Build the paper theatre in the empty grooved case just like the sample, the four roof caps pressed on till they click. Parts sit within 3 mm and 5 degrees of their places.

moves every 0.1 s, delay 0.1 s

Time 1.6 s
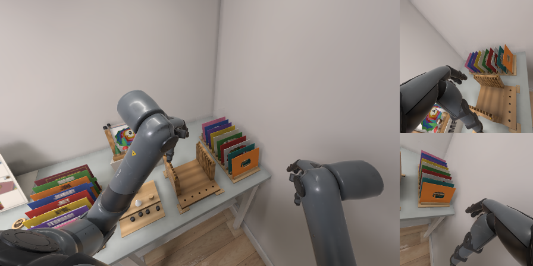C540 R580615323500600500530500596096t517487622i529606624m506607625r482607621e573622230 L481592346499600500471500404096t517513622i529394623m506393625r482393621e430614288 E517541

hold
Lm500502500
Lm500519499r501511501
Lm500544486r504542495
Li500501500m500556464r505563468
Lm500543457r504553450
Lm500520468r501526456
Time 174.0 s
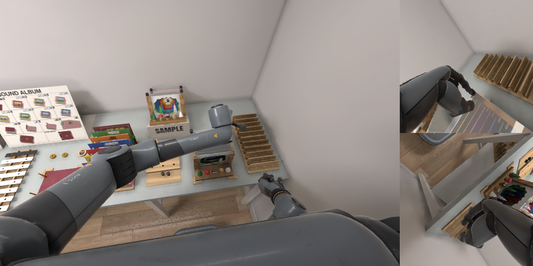C554 R582665311564540566429563531015t516531623i525563624m506562624r487540566e585592197 L529649370502600503472504404010t517473623i525436624m506456575r487460567e447592294 E492555

L486493490499502502500
L474491482501503503500
L463493476502504503500i500501499
L458495472502505504500i500502499e452503487
L457498473503505504500e452500485
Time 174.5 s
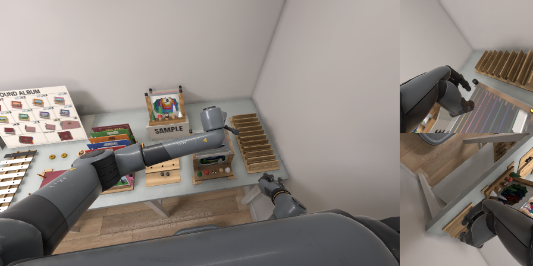C554 R582665310564540566429563531015t516531623i525563624m506562624r487540566e584592196 L519646363498600504468503405012t517473623i525433626m506456575r487460567e433594291 E492555

L457501474503506504500
L456504475503506505500
L456506475503506505500
L456510475503506505500e460493474
L457515475504506505500e463491473
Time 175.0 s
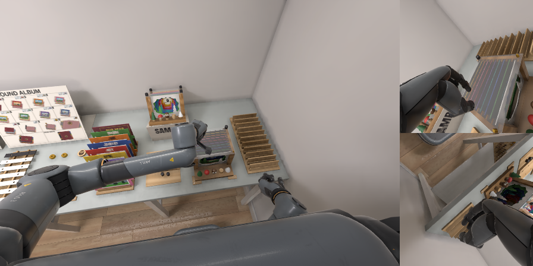C554 R582665310564540566429563531015t516531623i525563624m506562624r487540566e585592196 L495646349491599511458507410011t517473623i525434625m506456575r487460567e409594279 E492555

R500500500 L460520477504506505500
L463525477503506505500
L465529478503506505500
L468533479504506504500
L471536480504506504500
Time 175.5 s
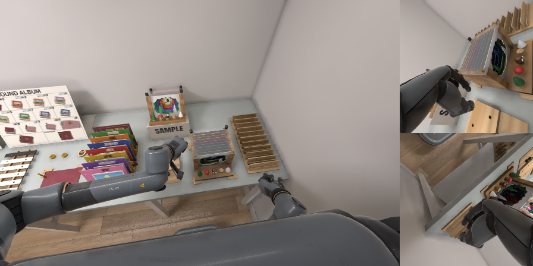C554 R582665310564540566429563531015t516531623i525563624m506562624r487540566e585592196 L474658336484597520447508416011t517473623i525434625m506456575r487460567e392590264 E492555

L474538480503505504500e493503476
L479537482503504503500e497505480
L484534485502503503500
L490527491501502502500
L496518496
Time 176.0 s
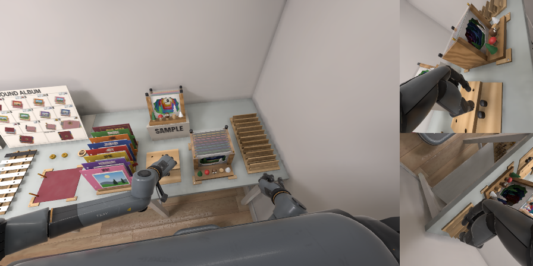C554 R582665310564540566429563531015t516531623i525563624m506562624r487540566e585592196 L461677327479594527439509421011t517473623i525434625m506456575r487460567e389593251 E492555

L499510498
L499503500
hold
hold
hold
L500504501
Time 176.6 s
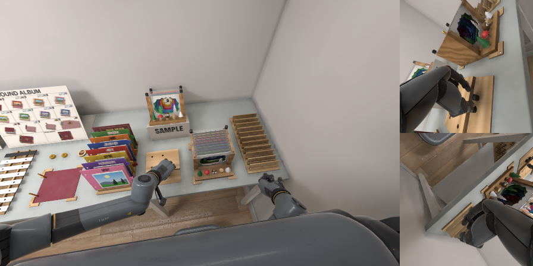C554 R582665310564540566429563531015t516531623i525563624m506562624r487540566e585592196 L460682326479594528439509422011t517473623i525434625m506456575r487460567e391595249 E492555

L500508501
L500510501
L500509500
hold
hold
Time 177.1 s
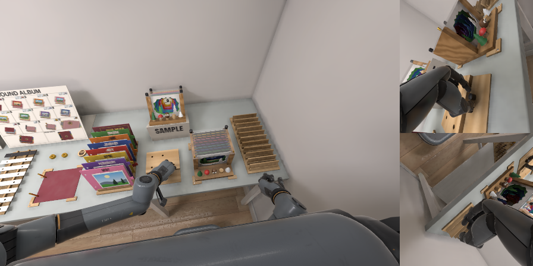C554 R582665310564540566429563531015t516531623i525563624m506562624r487540566e585592196 L460686326479594528439509422011t517473623i525435625m506456575r487460567e392597249 E492555

hold
L500501501t500496500i500505500
hold
L500501500i500506500
Lt500496500i499506500
Li499506500
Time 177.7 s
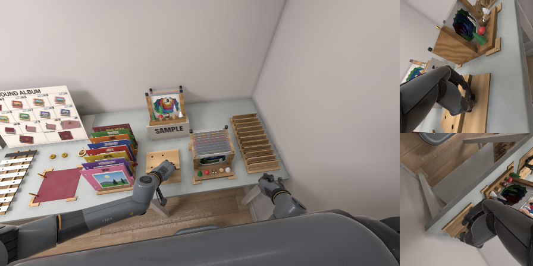C554 R582665310564540566429563531015t516531623i525563624m506562624r487540566e585592197 L460686326479594528438509422006t517470623i525439625m506456575r487460567e393598249 E492555

L500499500t500499500i500503499
L500492499t501495498i500507497m500500499r500500499
L503483499t501490497i499510495m500500497r500500497
L513474496t501493498i499506498
L525468492t502495499i500503499m500500497r500500497e497494508
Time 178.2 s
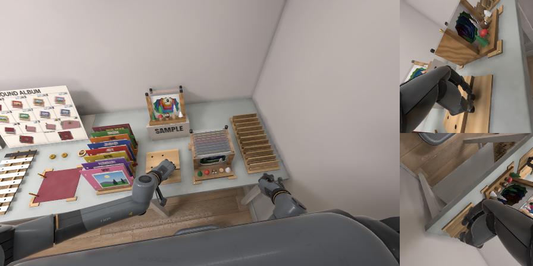C554 R582665310564540566429563531015t516531623i525563624m506562624r487540566e585592196 L460683326479594528439509422003t516469623i524443625m506456573r487460566e391596249 E492555

L534466490i499504499m500500497r500500497e502499512
L539466491m500500497r500500497e508505513
L542467494m500500497e514509516
L545469497t501496499m500500497r500499498e521513519
L547472501e527515522
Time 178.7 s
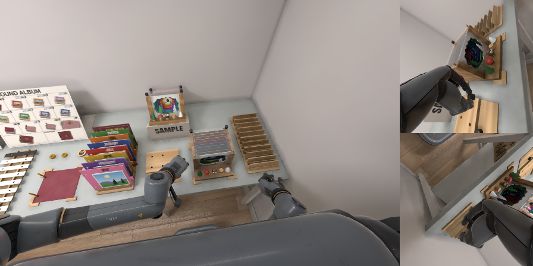C554 R582665310564540566429563531015t516531623i525563624m506562624r487540566e585592196 L478665322479594528439510422004t517469623i524442625m506456569r487460561e394596255 E492555

L548475504i500504498e532516524
L549478508e537514526
L550481511e541512526
L550483515e545509526
L549486518e546506525
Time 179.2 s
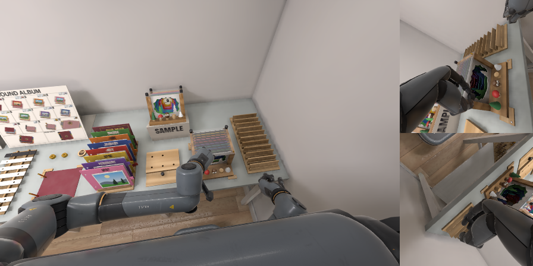C554 R582665310564540566429563531015t516531623i525563624m506562624r487540566e585592196 L504652325479594528439509422004t517469623i525442624m506456567r487459560e412604268 E492555

L549488520t501494499i500505499r500499499e547502523
L549489522t501493498i500507498m500500499e547498521
L544491522t501492498i499508498m500499498r500499498e543495518
L537493520t501491498i499509497r500499498e537493514
L524501514t501490497i499510496m500499498
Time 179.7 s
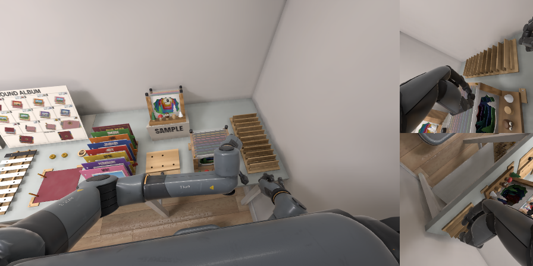C554 R582665310564540565429563531015t516531623i525563624m506562624r487540566e585592196 L530646336478594527439509421003t516468623i524442625m506456566r487458559e438605280 E492555

L512508508t502490497i499511496
L502508503r500500499
Lt503492498i499508497
L499501500500500499500t503496499i500505498
hold
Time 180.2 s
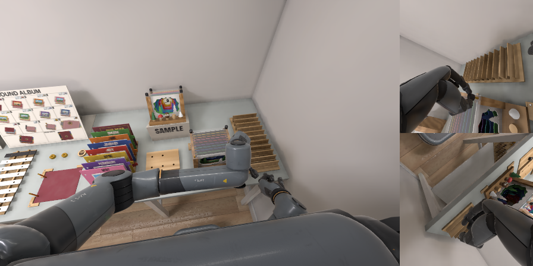C554 R582665310564540566429563531015t516531623i525563624m506562624r487540566e585592196 L537648340479594528439509421003t515468623i524442625m506455564r486457557e445603282 E492555

Lm500501501r500500501
hold
hold
L500502500502500498500
L500504500503500497500
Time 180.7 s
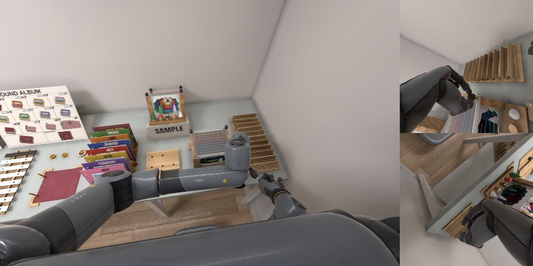C554 R582665310564540566429563531015t516531623i525563624m506562624r487540566e585592196 L537648340480594528439510421003t517469623i524442624m506456565r486457557e445604282 E492555

L499504501504500497500
L499504501504500497500
L499505500t501493498
L500505500
L500505500500500499500m500499499
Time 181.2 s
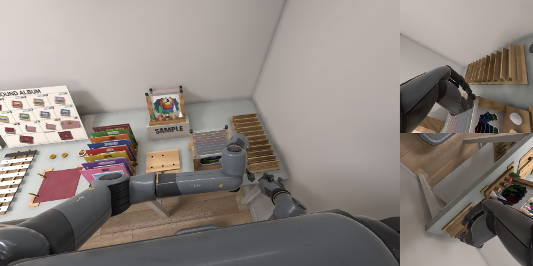C554 R582665310564540566429563531015t516531623i525563624m506562624r487540566e585592196 L537650340484593533440517422003t516468623i524442625m506456565r486457557e443605280 E492555

L500504500i500507498r500500499
L500503500
Lt502493499
hold
Lt503492498
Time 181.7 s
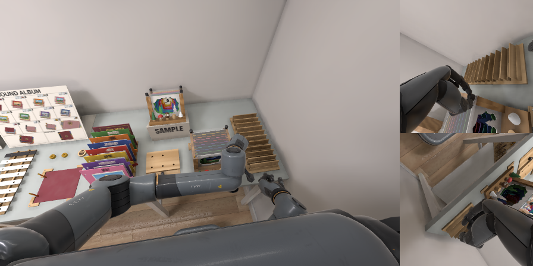C554 R582665310564540566429563531015t516531623i525563624m506562624r487540566e585592196 L537652340485593533440518422003t516468623i524442625m506455564r486457556e443605280 E492555

Lt502494498i499506498
L500500500t501498499i500502499
L500499500t500501500i500499500
Lt500501500
Lt500502500i500498500
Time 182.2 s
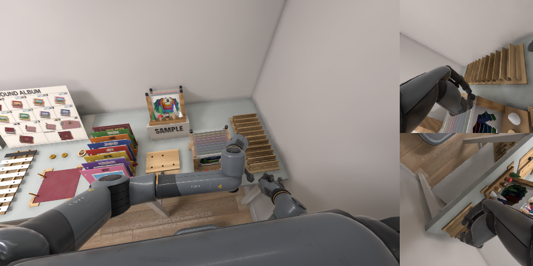C554 R582665310564540566429563531015t516531623i525563624m506562624r487540566e585592196 L537652340485593533440518422005t515469623i525441625m506455564r486457556e443605280 E492555

Lt500503500i500498500
Lt500504500i500496500
Li500495500m500501502r500501502
L500499500t501500500m500501505r500501505
L500493500t501500500m500500506r500501505
